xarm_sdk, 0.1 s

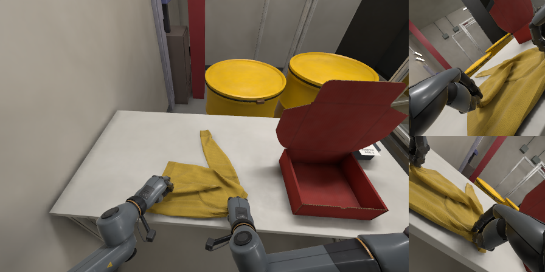R 388 -57 26, 24 1 -97, 97 2 24, 0, tips 16 43 121, 24 57 125, 6 58 125, -13 52 121. L 429 179 55, 44 -16 -88, -83 29 -47, 0, tips 16 -49 120, 24 -53 124, 6 -56 124, -13 -51 121. Base. Head 7 46. Camera 130 10 668, 69 8 -72, 12 -99 0
right.set_servo_cartesian([387.7, -56.5, 25.6, 165.9, -0.3, 91.3])
right.set_gripper_position(0)
right.move_thumb(15.5, 43.5, 121.2)
right.move_index(24.4, 57.5, 124.8)
right.move_middle(5.6, 58.3, 124.8)
right.move_ring(-13.0, 51.8, 121.4)
left.set_servo_cartesian([428.8, 178.7, 54.5, -152.0, -0.6, -109.5])
left.set_gripper_position(0)
left.move_thumb(15.7, -48.6, 119.5)
left.move_index(24.0, -53.2, 124.0)
left.move_middle(5.6, -56.4, 124.4)
left.move_ring(-12.9, -50.8, 121.2)
base.move(0.0, 0.0, 0.0)
head.move(6.8, 45.8)

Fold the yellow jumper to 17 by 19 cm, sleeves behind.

right.set_servo_cartesian([387.7, -56.5, 25.5, 165.9, -0.3, 91.3])
right.move_thumb(20.4, 66.4, 109.8)
right.move_index(22.5, 40.3, 117.7)
right.move_middle(5.6, 49.3, 120.4)
right.move_ring(-13.1, 52.3, 121.3)
left.set_servo_cartesian([422.7, 182.3, 41.3, -150.5, -0.3, -109.9])
left.move_thumb(20.4, -66.9, 109.7)
left.move_index(23.3, -38.8, 117.3)
left.move_middle(5.6, -47.8, 120.3)
left.move_ring(-13.0, -50.8, 121.2)
base.move(-0.1, 0.0, 0.0)
